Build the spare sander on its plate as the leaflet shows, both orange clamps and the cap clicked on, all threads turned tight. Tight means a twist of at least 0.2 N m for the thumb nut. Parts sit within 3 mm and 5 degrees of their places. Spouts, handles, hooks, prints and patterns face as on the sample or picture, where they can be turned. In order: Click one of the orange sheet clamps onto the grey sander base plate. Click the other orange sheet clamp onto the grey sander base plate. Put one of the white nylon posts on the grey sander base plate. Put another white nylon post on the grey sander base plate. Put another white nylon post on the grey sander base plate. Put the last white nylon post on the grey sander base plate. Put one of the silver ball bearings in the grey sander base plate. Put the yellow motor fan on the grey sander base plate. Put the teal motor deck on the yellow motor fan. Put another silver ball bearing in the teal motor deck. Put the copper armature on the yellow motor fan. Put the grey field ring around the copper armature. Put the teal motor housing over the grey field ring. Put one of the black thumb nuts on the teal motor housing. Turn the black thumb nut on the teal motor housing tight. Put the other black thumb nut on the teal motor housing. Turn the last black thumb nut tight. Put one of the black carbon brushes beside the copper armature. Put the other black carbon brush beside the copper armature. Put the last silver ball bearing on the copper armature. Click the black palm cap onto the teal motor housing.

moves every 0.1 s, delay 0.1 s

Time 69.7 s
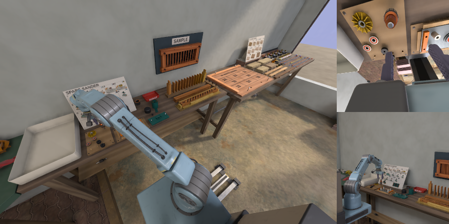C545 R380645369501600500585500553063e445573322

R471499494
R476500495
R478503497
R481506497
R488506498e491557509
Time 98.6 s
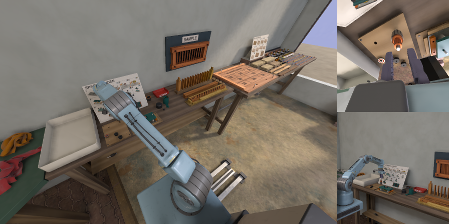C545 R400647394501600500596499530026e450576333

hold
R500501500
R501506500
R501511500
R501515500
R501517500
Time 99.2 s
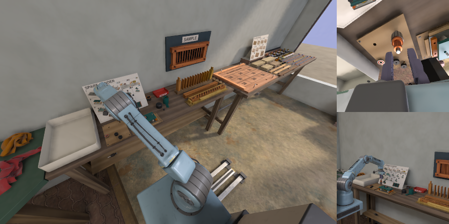C545 R400650394500600500596500529026e450577333

R501516500
R500512501500499500474
R501507501
R501503501500500500500
R501500500
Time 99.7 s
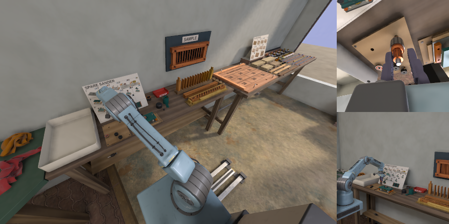C545 R401656395500600500595500530026e449580334

hold
hold
hold
hold
R500491500
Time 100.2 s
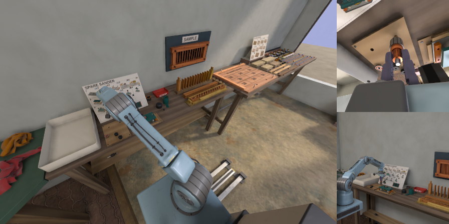C545 R401656395500600500595500530016e449580334

R502481500
R514472501
R527470501
R540474501
R546482501e523465492
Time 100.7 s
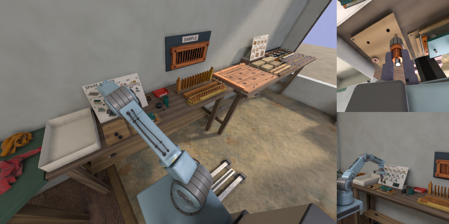C545 R409645395500600500595500530016e453571333

R549486501e524468492
R550486502
R550485502
R549487501
R548489501
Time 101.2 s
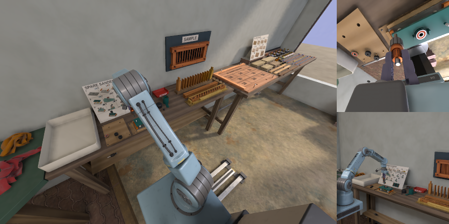C545 R435637395500600500596500530016e467554329

R544494502
R529504501500499500500
R515511500
R505509500
R501503500
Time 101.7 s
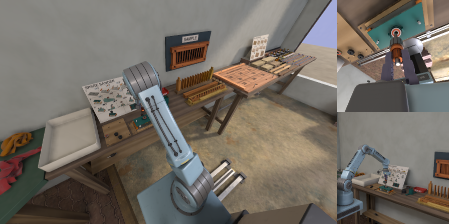C545 R452638395500600500595500530016e477547329

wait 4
R499499500
hold
hold
hold
R500505500
R500510500
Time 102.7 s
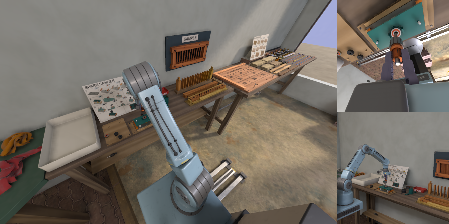C545 R452639395500600500595500530016e477547329

R500512500
R500511500
R500512500
R500513500
R500512500
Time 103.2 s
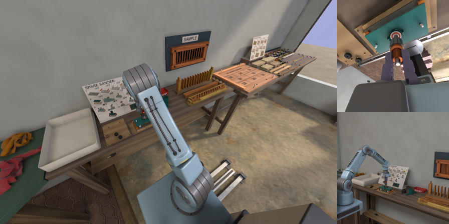C545 R452644396500600500595500530016e475549331

R500510500
R500513500
R500513500
R500513500
R500515500
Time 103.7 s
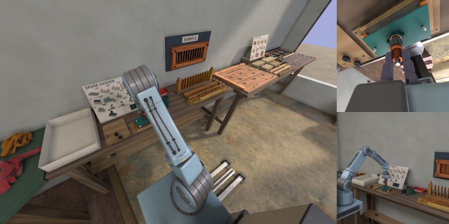C545 R452648396500600500595500530016e474551333

R500514500
hold
R500507500
R500503500
R500502500
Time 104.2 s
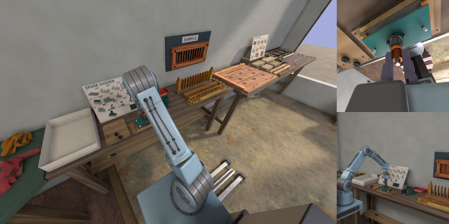C545 R452649396500600500595500530016e474551333

hold
hold
R499501499499500500510
R499500499
R499499500
hold
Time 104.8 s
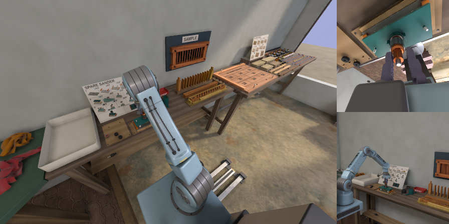C545 R452649395500600500595500530026e474551333

hold
hold
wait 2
R500490500500500500530
R499480500
R499475500
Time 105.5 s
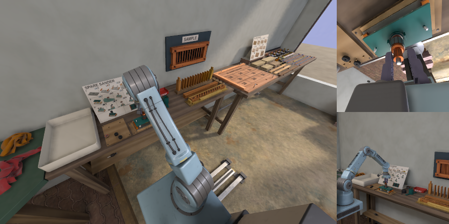C545 R451647395500600499595500530029e475551332

R499478500
R500486500
R500496499
hold
hold
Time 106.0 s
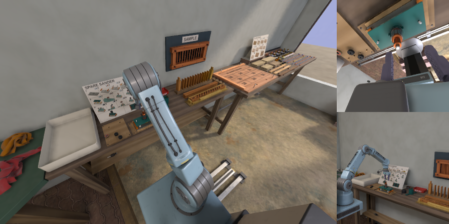C545 R451638395500600500595500530056e477547329

B500498500
B501491500
B501477500
B500462500
B500452499
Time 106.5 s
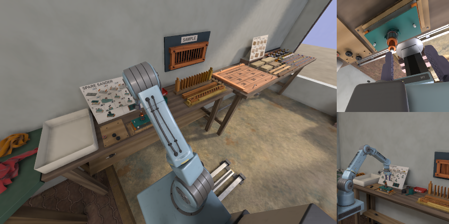C545 R451638395500600500595500530056e475547328

B500450499
B500454500
B500466500
B500481500
hold
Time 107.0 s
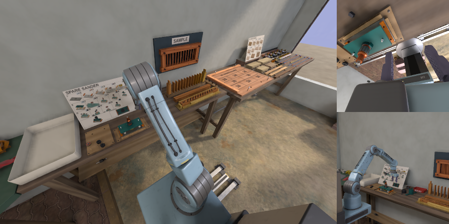C545 R451638395500600499595500530056e476547329

hold
hold
hold
hold
hold
R499502508501509503500
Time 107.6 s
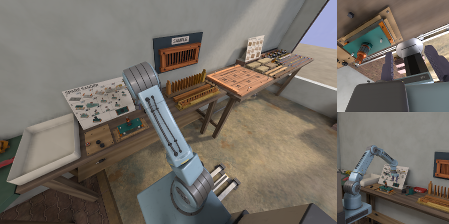C545 R451638395500600499595500530056e477547329

R497503517502519506500
R496505523503526508500
R495505526503530510500
R495505528502532511500
R496505529500532511500
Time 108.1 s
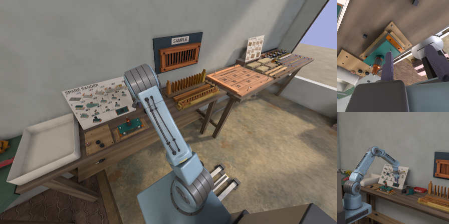C545 R449640404489599505599511495056e476550333

R495505528499531512500
R495505527499531513500
R495505528498530514500
R495505528496530515500
R495505529495530515500
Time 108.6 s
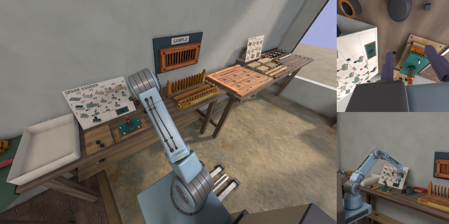C545 R447643420473595515574531441056e476557341

R495505527494529515500
R495505527493528516500
R496505528492528517500
R495505529491528518500
R494506529490527518500
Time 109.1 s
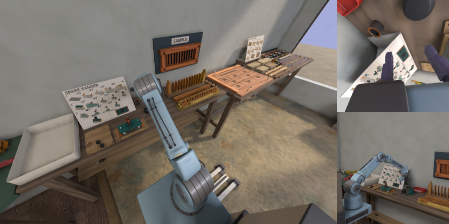C545 R444645435456587524521536409056e477567349

R492509529489526518500
R491512530489525518500
R488516531489523518500
R486520531490520517500
R484523526492514513500
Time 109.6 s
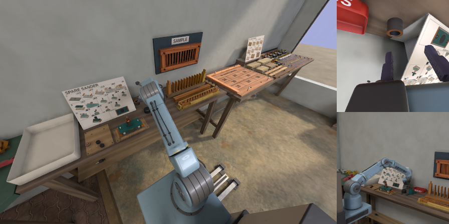C545 R440651451443575533466514407056e479582360

R484524521495509508500
R485522516497504504500
R488518510499501502500
R493511505
hold
